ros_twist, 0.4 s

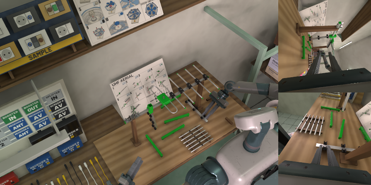R 530 -234 37, 0 71 -70, 100 1 0, 21. L 442 342 159, 43 -89 14, 1 16 99, 34. Base. Camera -243 660 1666, 57 -30 -77, -53 -85 -6

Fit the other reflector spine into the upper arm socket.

right_twist: {linear: {x: -0.001, y: 0.001, z: 0.018}, angular: {x: 0.00, y: 0.00, z: 0.00}}
right_gripper: {position: 0.000}
left_twist: {linear: {x: 0.000, y: 0.000, z: 0.000}, angular: {x: 0.00, y: 0.00, z: 0.00}}
left_gripper: {position: 0.034}
cmd_vel: {linear: {x: 0.000, y: 0.000}, angular: {z: 0.000}}
